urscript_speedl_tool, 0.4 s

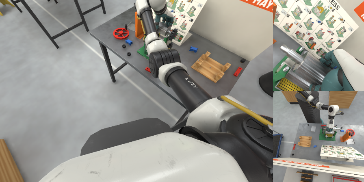R 146 450 654, 1 100 -7, 67 5 74, 43, tips 15 19 124, 21 76 125, 4 77 125, -12 79 122, -28 79 109. Base. Camera 637, 1 89 46, 100 -1 0

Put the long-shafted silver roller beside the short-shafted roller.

speedl(in_tool([0.002, 0.001, 0.054, 0.00, 0.00, 0.00]), a=5)
rq_move(182)
set_thumb([0.000, 0.000, 0.000])
set_index([0.000, 0.000, 0.000])
set_middle([0.000, 0.000, 0.000])
set_ring([0.000, 0.000, 0.000])
set_little([0.000, 0.000, 0.000])
set_base([0.000, 0.000, 0.000])
